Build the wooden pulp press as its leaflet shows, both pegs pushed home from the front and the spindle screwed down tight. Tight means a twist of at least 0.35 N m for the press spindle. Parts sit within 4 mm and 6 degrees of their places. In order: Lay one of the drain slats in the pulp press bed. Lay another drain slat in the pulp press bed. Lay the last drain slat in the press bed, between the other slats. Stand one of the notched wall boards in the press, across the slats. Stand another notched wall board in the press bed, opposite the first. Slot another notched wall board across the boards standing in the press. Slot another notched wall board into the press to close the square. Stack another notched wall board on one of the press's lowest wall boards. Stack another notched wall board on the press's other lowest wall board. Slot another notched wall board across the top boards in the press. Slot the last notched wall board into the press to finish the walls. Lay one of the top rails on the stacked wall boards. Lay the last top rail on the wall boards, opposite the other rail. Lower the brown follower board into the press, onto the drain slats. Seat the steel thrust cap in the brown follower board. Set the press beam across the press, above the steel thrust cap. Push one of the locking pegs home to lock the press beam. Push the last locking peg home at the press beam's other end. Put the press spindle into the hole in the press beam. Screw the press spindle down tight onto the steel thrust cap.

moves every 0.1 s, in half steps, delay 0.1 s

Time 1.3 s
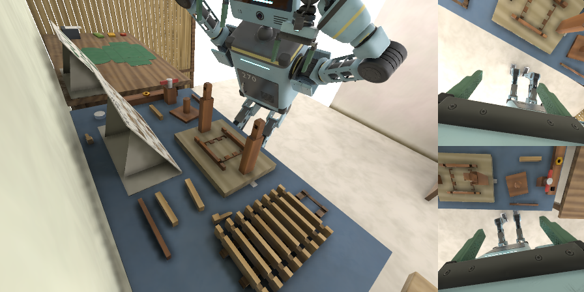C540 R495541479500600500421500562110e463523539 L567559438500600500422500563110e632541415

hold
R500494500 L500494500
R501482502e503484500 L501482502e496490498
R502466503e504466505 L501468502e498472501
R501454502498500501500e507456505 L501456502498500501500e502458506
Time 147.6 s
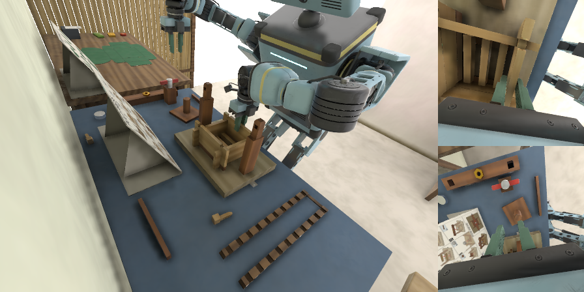C540 R459573485500600500580501560028e484538556 L533619417499600501580500560026e569549349

hold
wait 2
L500466497
L499432494
L496416482503500502500
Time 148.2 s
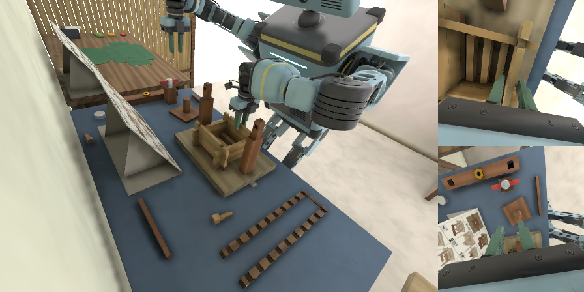C540 R459573485500600500580501560028e483538556 L532611416499600501580500560026e570545348

L492412467506500505500
L488416449506500505500e551462466
Re500500500 L484422435506500505500e555468466
L483428430506500505500e558476466
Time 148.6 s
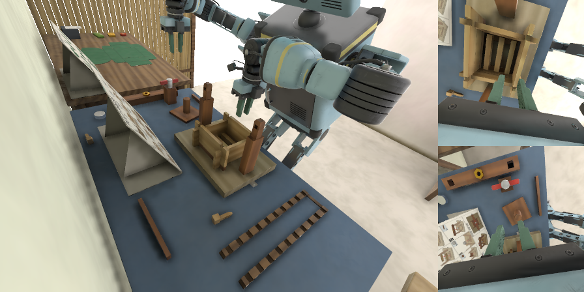C540 R459573485500600499580501560028e484538556 L530593406495600506580500560026e581537341

L484430428509500504500
L482432424506500505500
L482440421506498505500
L481454416506498505500
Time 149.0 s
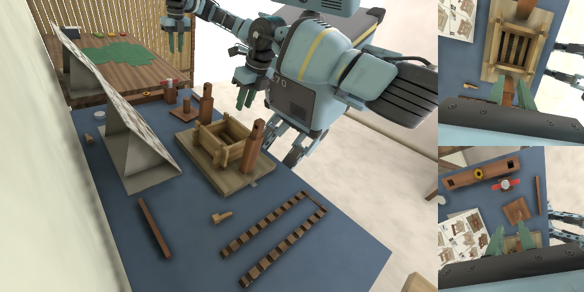C540 R459573485500600499580501560028e484538556 L525576387491599513580500560026e592535335

L480470410506500505500
L478486406506500505500e531508486
L480496407505500504500
L483500422503500502500
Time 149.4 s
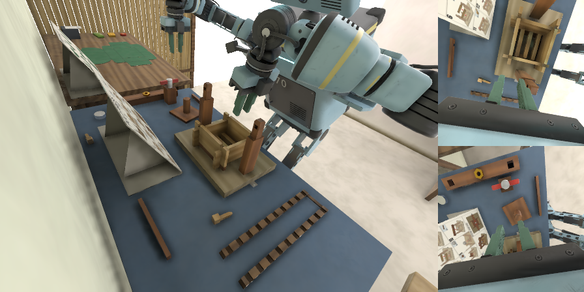C540 R459573485500600500580501560028e483538556 L521573368488598517580500560026e598537332

L488502443
L493500470
hold
hold
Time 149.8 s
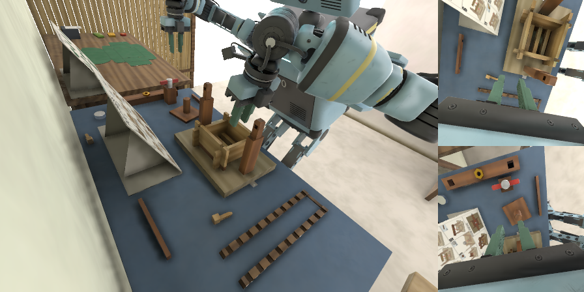C540 R459573485500600500580501560028e483538556 L519573360487598518580500560026e599538332

hold
B501500500
B508503500
B520508500
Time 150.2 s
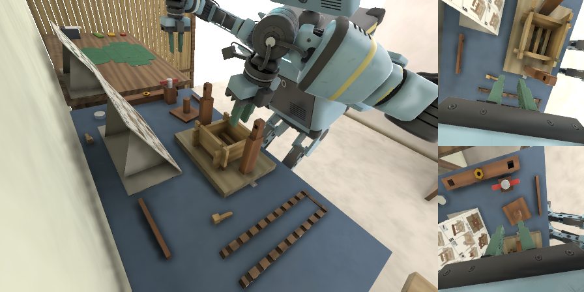C540 R459573485500600499580501560028e483538555 L519573360487598517580500560026e598538331

B534512499
B545516499
B552519499
B552519500
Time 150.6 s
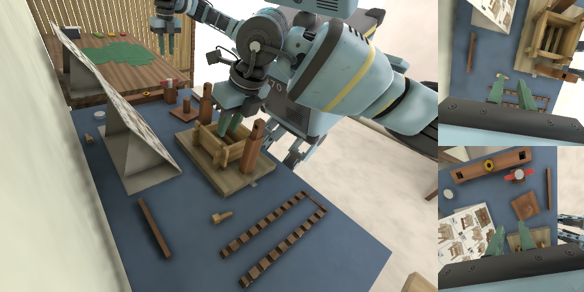C540 R448573468500600499580501560028e472538539 L507573343487598517580500560026e587538314

B548517500
B540514499
B529511499
L502498504 B514506500
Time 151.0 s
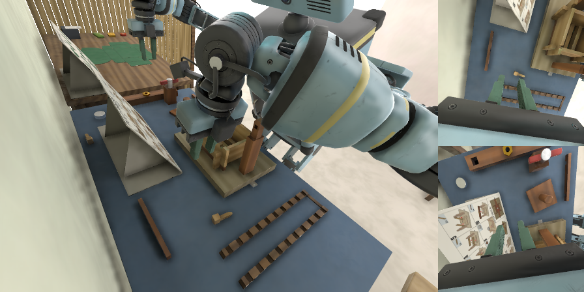C540 R437574451500600500580500560028e462538523 L496573327487598518580500560026e576538298

hold
hold
hold
hold
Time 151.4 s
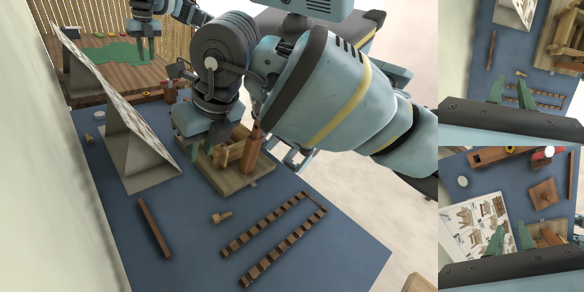C540 R437573452500600499580501560028e461538523 L496573327487598517580500560026e576538298

hold
hold
hold
hold
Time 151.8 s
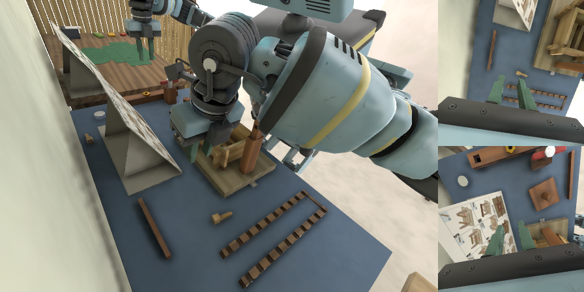C540 R437573451500600500580501560028e461538522 L496573327487598517580500560026e576538297

hold
L472512487
L446526475
L440554473
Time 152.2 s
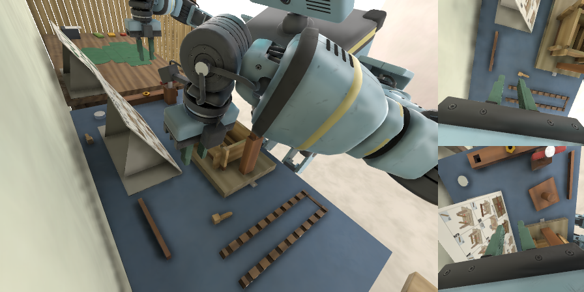C540 R437573451500600500580501560028e461538522 L490576324487598517580500560026e571540299

L444576475
L454592478e467540511
L463598483e476540509
L471600486500498500500e478544509
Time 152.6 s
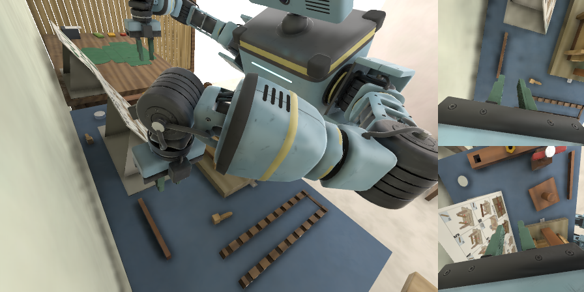C540 R437573451500600500580501560028e461538522 L480595319488598517580500560026e564548302

L472600487e480548510
L476606489e478552513
L478602489e479550514
L482602491e482548517
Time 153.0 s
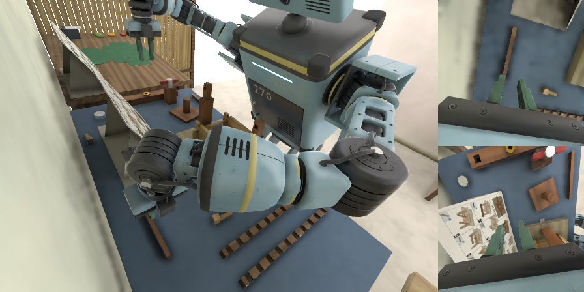C540 R437573451500600499580501560028e461538522 L474617316487598517580499560026e558559305

L486598495
L491580496
L497562498
L498532499
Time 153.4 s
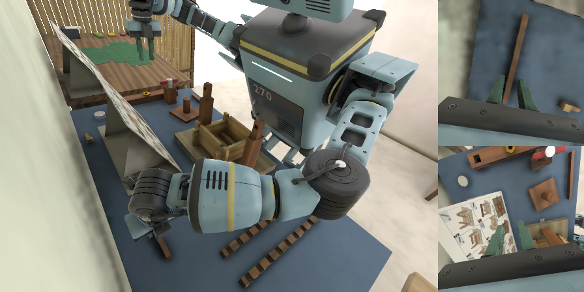C540 R437573451500600500580500560028e461538522 L472635315487598517580500560026e555569308

hold
hold
hold
L497512508
L494526515
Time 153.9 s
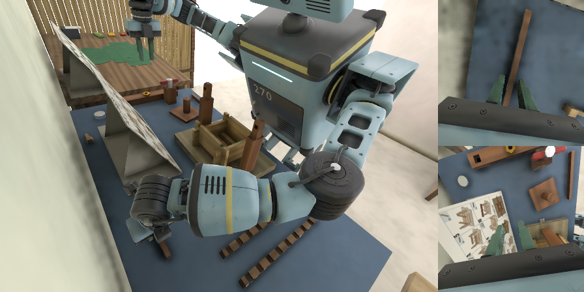C540 R437573451500600500580501560028e461538522 L471637315487598517580500560026e555570309

L493530512
L498526503
L500516500
hold
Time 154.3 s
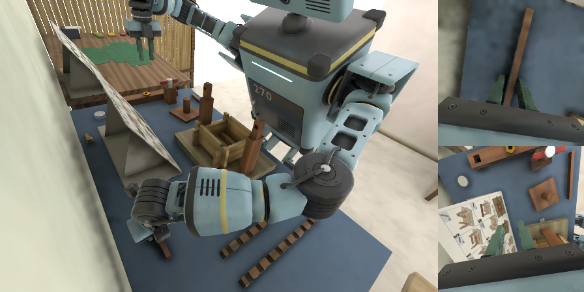C540 R437573451500600500580501560028e461538522 L470643317487598517580500560026e554573311

hold
L500500500500500500474
hold
hold
hold
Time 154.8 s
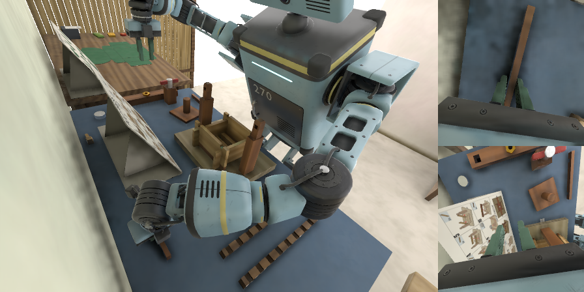C540 R437573451500600500580501560028e461538522 L470643317487598517580500560012e554573311

hold
hold
L502468501500502500500
L504438505500506500500e506462485
L509428512500516500500
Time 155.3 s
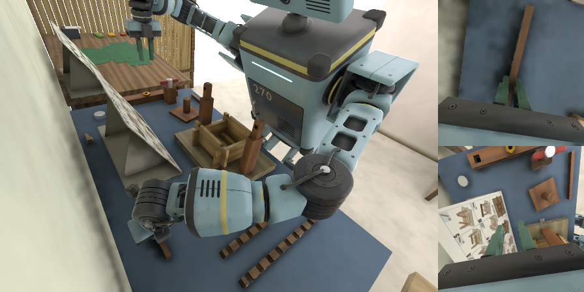C540 R437573451500600500580500560028e461538522 L471638318487598517580500559011e554569309

L516436522500528500500
L524444535500534500500
L531454543501534498500
L535462546501534498500
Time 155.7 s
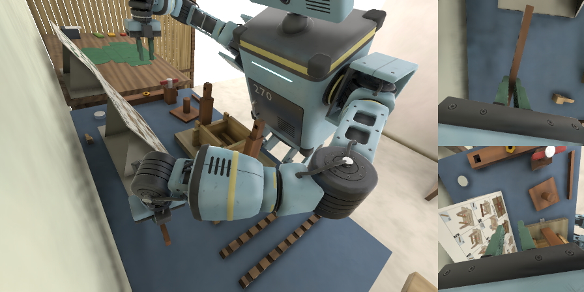C540 R437573451500600500580501560028e461538522 L476624325492598519592500538011e558563306

L537464550502536501500e518480486
L538468553502536501500e517480488
L539468551500534500500
L538468553501534498500
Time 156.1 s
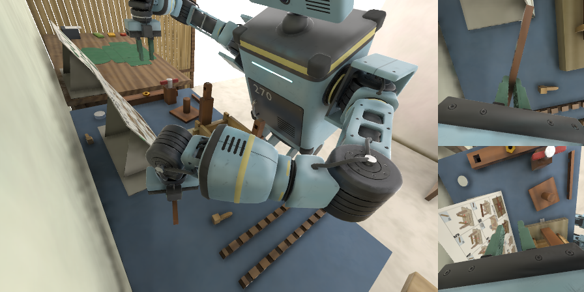C540 R437573451500600500580500560028e461538522 L484617335496598521599501515011e561559303

L536468552501534498500
L537468550500534500500
L539468551500534500500
L541470553500536500500e500482500
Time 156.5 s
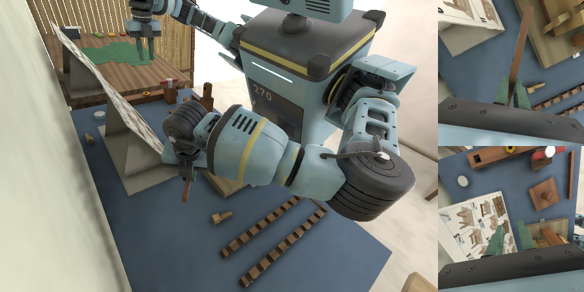C540 R437573451500600500580501560028e461538522 L492610346502598521599501489011e562556302

L539474554500536500500e496482502
L539480554501534498500e496488502
L541486555501534498500e491494506
L541488555500534500500e491494506
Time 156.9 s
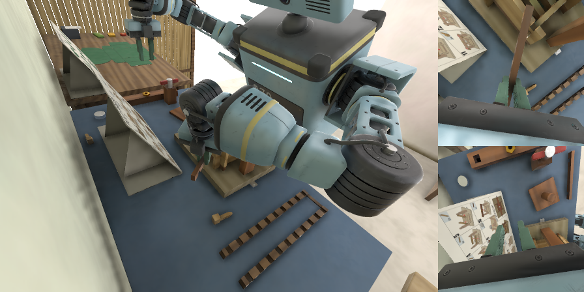C540 R437573451500600500580500560028e461538522 L502605359508598520593500463011e561553303

L541494555500534500500e487498508
L540498557500534500500e482500511
L541500558500534500500e482500511
L541498558503534500500e479500514
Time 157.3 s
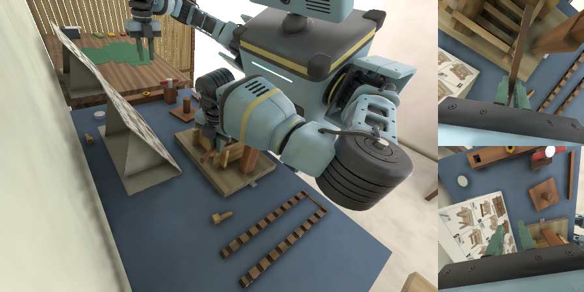C540 R437573451500600500580500560028e461538522 L511604371512598516580500439011e557553305

L543500557503534500500
L543506557500530500500
L539512554500524500500
L529520541500514500500
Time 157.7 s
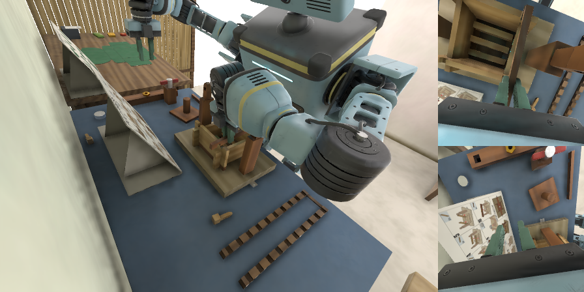C540 R437573451500600500580500560028e461538522 L521605384516598513563501422011e551554310

L515526524
L507518510
hold
hold
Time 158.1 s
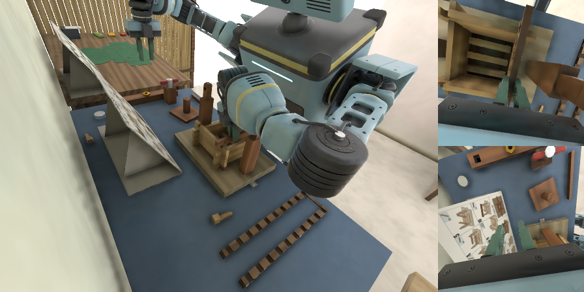C540 R437573451500600500580500560028e461538522 L524609388516598513560501420011e550556311

hold
L500502500
L502508501500498500500
L500510503
L502510501
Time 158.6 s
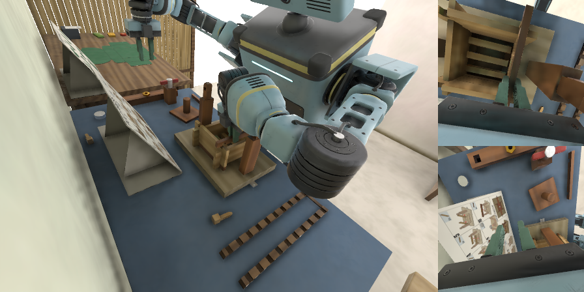C540 R437573451500600500580501560028e461538522 L524611389516598513560501420011e550557311

L500512500
L500512500
L500510500
L500510500e498498503
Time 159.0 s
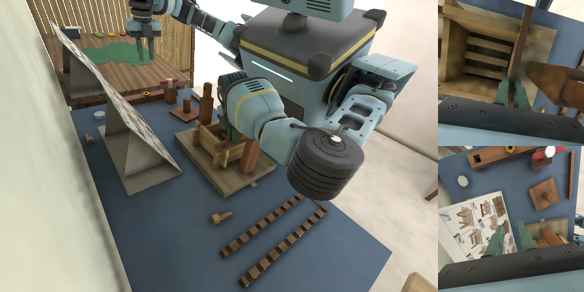C540 R437573451500600500580501560028e461538522 L524613389516598513560501420011e550559311

L500512500
L500510500
L500498500
hold
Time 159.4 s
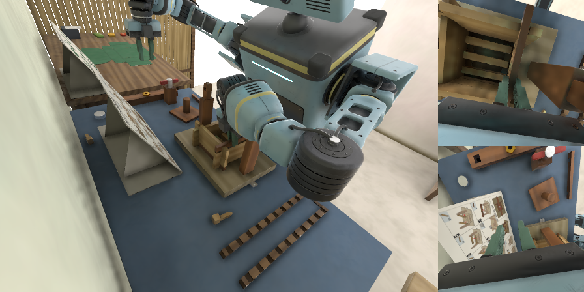C540 R437573451500600500580500560028e461538522 L524614389516598514560501420011e550559311

hold
hold
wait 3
L500502500
L501502498
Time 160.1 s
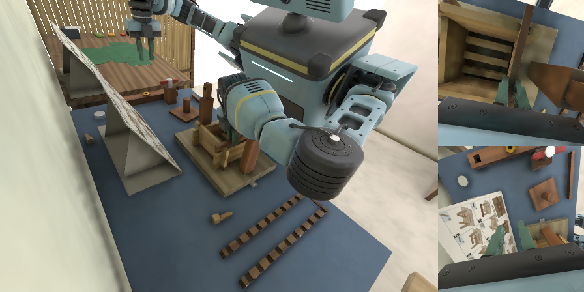C540 R437573451500600500580501560028e461538522 L524614389516598513560501420011e550559311

L501502498
L501502498
L502504501
L502504501
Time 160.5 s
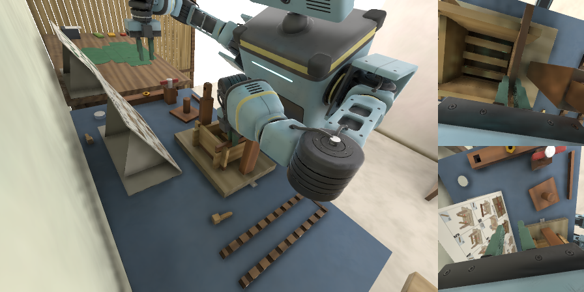C540 R437573451500600500580501560028e461538522 L525614389516598513560501420011e550559311

hold
hold
hold
L500502500
hold
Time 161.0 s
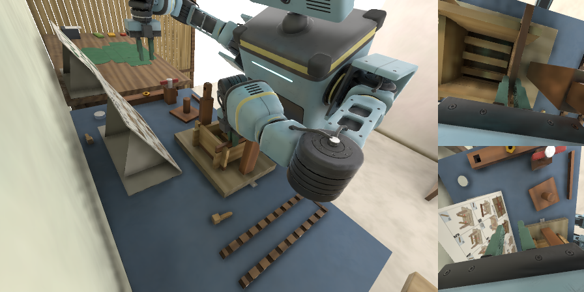C540 R437573451500600500580501560028e461538522 L525615389516598513560501420011e550559311

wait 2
L499502502
hold
L499502502
L499502502500498500500
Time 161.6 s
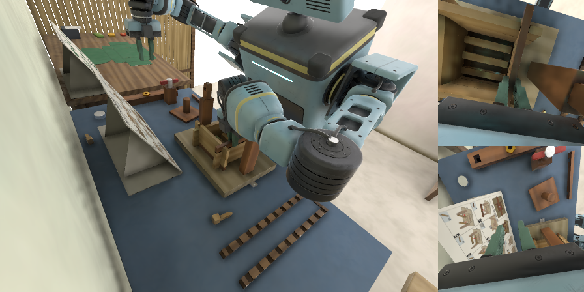C540 R437573451500600500580501560028e461538522 L525615389516598513560501420011e550559311

L499504502
L499504502
hold
L499502502
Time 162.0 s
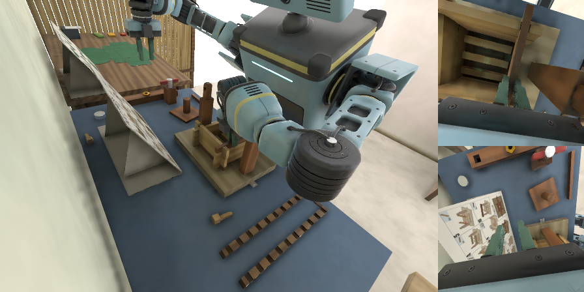C540 R437573451500600500580501560028e461538522 L524616389516598513561501420011e549560312

hold
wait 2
L500502500501500498515
hold
hold
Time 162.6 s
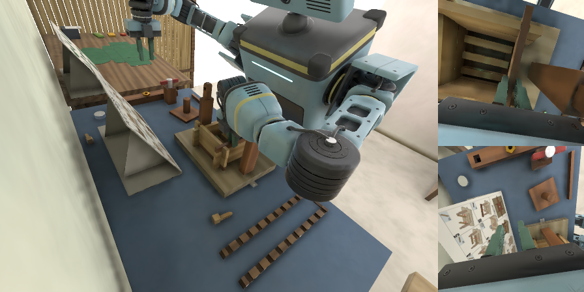C540 R437573451500600500580501560028e461538522 L524616389516598513561501420026e549560312

hold
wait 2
L500464500
L500428500499500502500
L498406499498500503500
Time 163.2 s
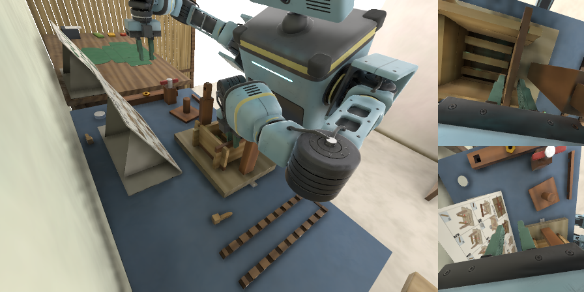C540 R437573451500600500580500560028e461538522 L524611389516598513561501421026e549556312

L500400497498500503500
L504396488498500503500e511434496
L506398475496500502500e520430493
L515410454495500504500
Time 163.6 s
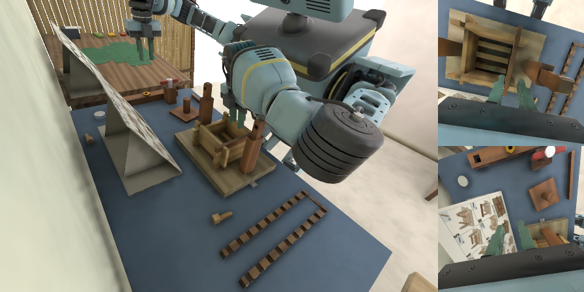C540 R437574451500600500580500560028e461538522 L525588387513598511561501421026e552542311

L522426434496500505500
L529452414498500503500
L532472404496500502500
L534488398495500504500e595506453
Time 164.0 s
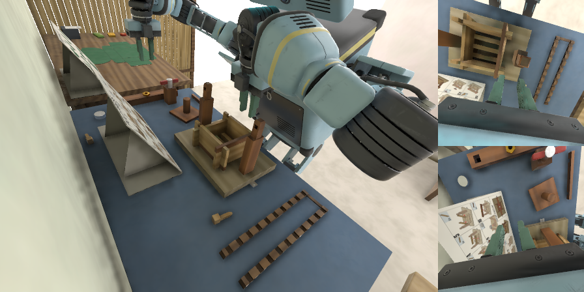C540 R437573451500600500580501560028e461538522 L531574369510599508561501421026e567538301

L534498398495500504500e604496460
L535500399495500504500e608494468
L535500396e604510475
L535500396496500502500e596520482
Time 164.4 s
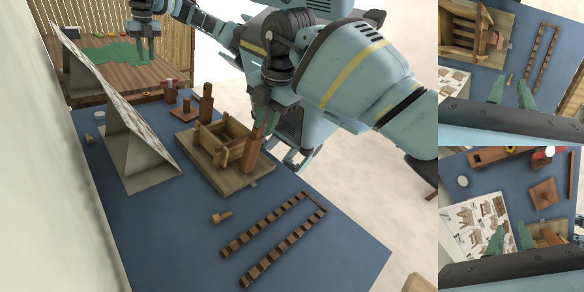C540 R437573451500600500580500560028e461538522 L537573349507600506561501421026e591539293

L534502398495500504500e590520490
L532500399495500504500e586518494
L534500398495500504500
L535500396495500504500
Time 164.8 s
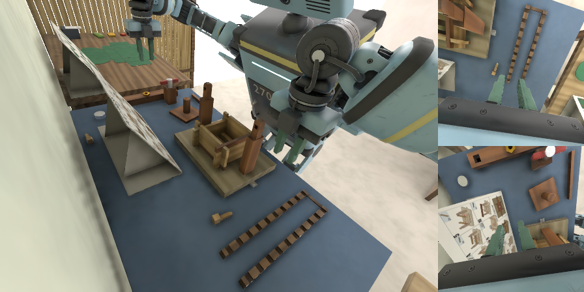C540 R437573451500600499580501560028e461538522 L544573326504600503561500421026e611543292

L535502399495500504500
L534500401
L530500405496500502500
L526500422
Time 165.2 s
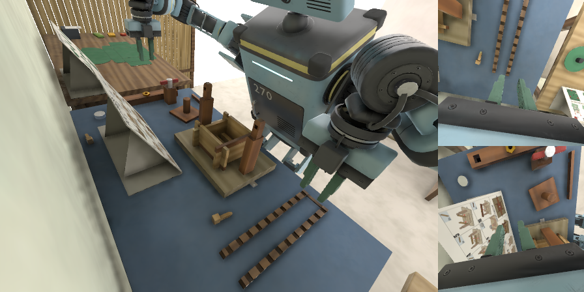C540 R437573451500600499580501560028e461538522 L552573301501600501561500420026e624547294

L519500444
L510500470
hold
hold
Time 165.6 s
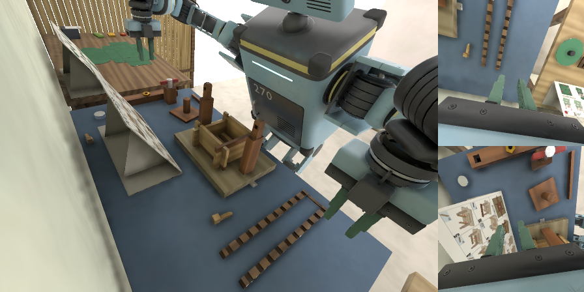C540 R437573451500600500580501560028e461538522 L555573293500600500561500421026e627548294

hold
hold
B499500500
B491504500
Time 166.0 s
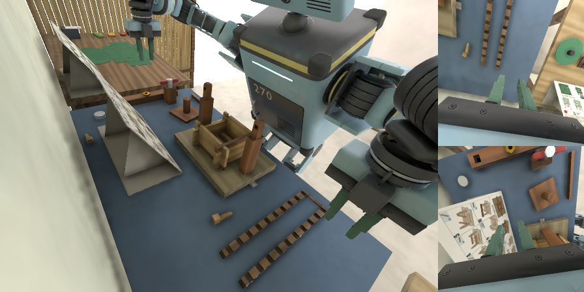C540 R437573451500600500580500560028e462538522 L555573293500600500561499420026e627548294

L500500500 B477511501
B465516502
B460518502
B463517502
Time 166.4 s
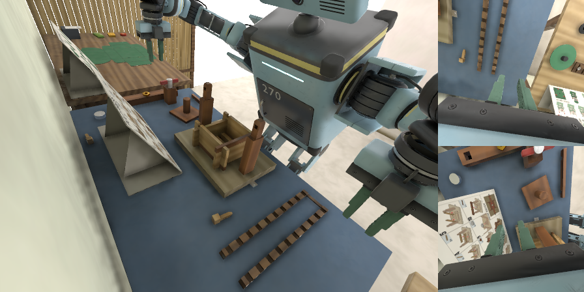C540 R452573454500600500580501560028e475538525 L571573296500600500561500421026e642548298

B475512501
B490504500
hold
hold
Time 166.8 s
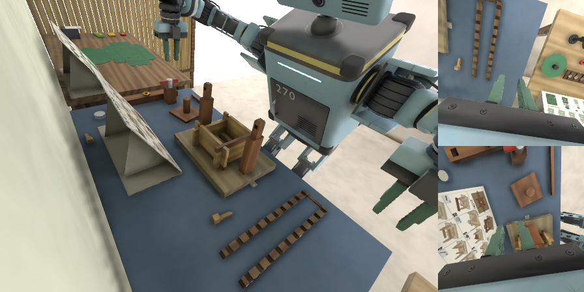C540 R459573455499600500580501560028e483538527 L578573297500600500561500421026e649548300

hold
hold
hold
hold
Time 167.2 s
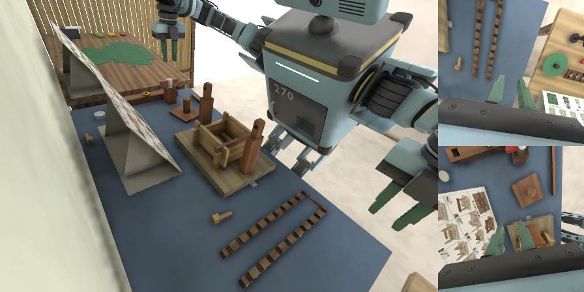C540 R458573455500600500580501560028e482538526 L577573297500600500561500421026e649548299

R499502502500502500500
R502500504500516500500
R506498509502530501500
R505500514502536501500
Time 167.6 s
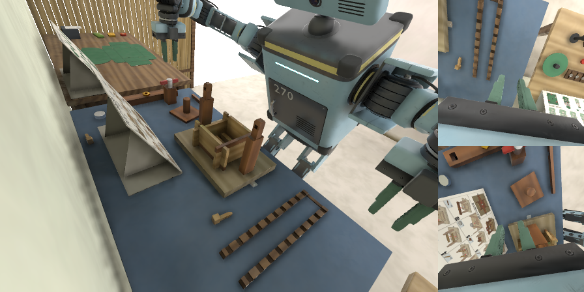C540 R459573456499600500586501551028e483538527 L577573297500600500561500421026e649548299

R505500514502536501500
R503500512503536500500
R504500511503536500500
R506502512502536501500
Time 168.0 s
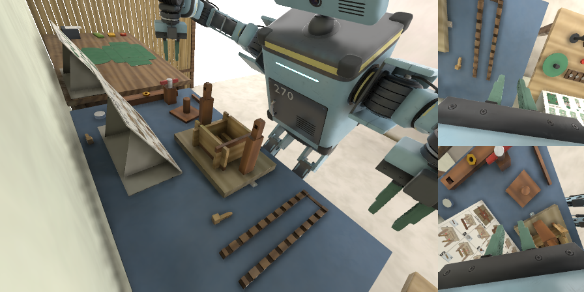C540 R460573459499600502597500525028e484539529 L577573297500600500561499421026e649548299

R506502512503538502500
R505500514503538500500
R506502512503536500500
R506502512503536500500
